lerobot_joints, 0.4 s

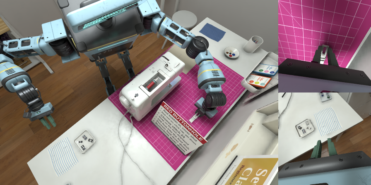R joints 123 112 -100 135 -116 46 -151, 407 -474 106, 65 2 -76, 4 -100 1, 21. L joints 111 38 -81 57 84 -84 -54, 658 346 23, 2 -6 -100, 96 29 0, 20. Torso joints 319. Base. Camera 761 -72 896, -40 14 -91, 39 92 -3
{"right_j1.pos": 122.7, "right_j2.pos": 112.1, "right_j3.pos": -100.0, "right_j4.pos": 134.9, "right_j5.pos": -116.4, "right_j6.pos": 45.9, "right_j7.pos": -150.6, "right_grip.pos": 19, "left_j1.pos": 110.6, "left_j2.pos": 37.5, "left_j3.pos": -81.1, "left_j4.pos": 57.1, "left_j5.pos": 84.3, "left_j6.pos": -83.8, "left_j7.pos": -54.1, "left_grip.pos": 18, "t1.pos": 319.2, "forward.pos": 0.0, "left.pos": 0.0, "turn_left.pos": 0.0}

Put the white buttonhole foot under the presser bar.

{"right_j1.pos": 122.7, "right_j2.pos": 112.1, "right_j3.pos": -100.0, "right_j4.pos": 134.9, "right_j5.pos": -116.4, "right_j6.pos": 45.9, "right_j7.pos": -150.6, "right_grip.pos": 19, "left_j1.pos": 109.0, "left_j2.pos": 39.8, "left_j3.pos": -79.8, "left_j4.pos": 63.0, "left_j5.pos": 82.0, "left_j6.pos": -83.1, "left_j7.pos": -29.5, "left_grip.pos": 0, "t1.pos": 319.2, "forward.pos": -0.1, "left.pos": -0.1, "turn_left.pos": 0.0}
